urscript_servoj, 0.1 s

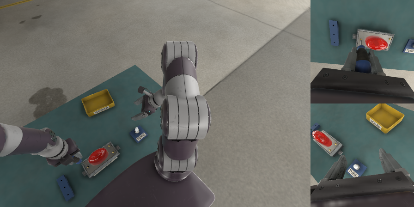R joints 41 9 61 98 82 48 16, 385 -256 179, 51 52 -68, 72 -69 1, 85. L joints -18 11 34 113 3 20 -167, 356 86 194, 4 -4 -100, -4 -100 3, 30. Torso joints 865. Base. Camera -4 -49 850, 43 -38 -82, -66 -75 0
servoj([0.7189, 0.1530, 1.0587, 1.7097, 1.4250, 0.8298, 0.2857]) # right
rq_move(24) # right
servoj([-0.3193, 0.1853, 0.5870, 1.9739, 0.0610, 0.3446, -2.9152]) # left
rq_move(174) # left
set_torso([0.865])
set_base([0.000, 0.000, 0.0000])

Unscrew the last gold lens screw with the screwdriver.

servoj([-0.3176, 0.1937, 0.5920, 1.9681, 0.0625, 0.3378, -2.9384]) # left
rq_move(198) # left
